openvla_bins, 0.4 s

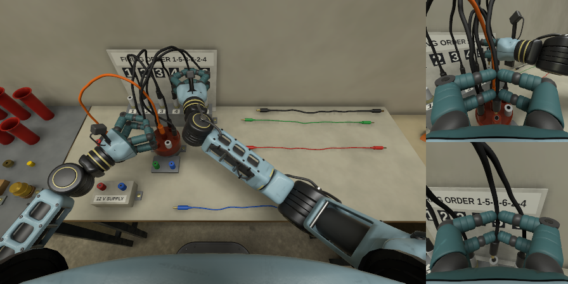R -75 -214 575, -17 -83 54, 99 -14 9, 1, tips 19 -8 110, 19 9 110, -19 8 109, -19 -7 109. L -168 -56 501, 65 -64 41, 76 54 -35, 0, tips 19 8 109, 19 -8 109, -19 -9 109, -19 10 109. Base. Head 0 57. Camera 571, 0 -54 -84

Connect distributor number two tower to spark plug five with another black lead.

129 128 131 128 128 128 0 128 128 128 128 128 128 128 128 128 128 128 128 128 131 131 128 128 128 0 128 128 128 128 128 128 128 128 128 128 128 128 128 128 128 128 128
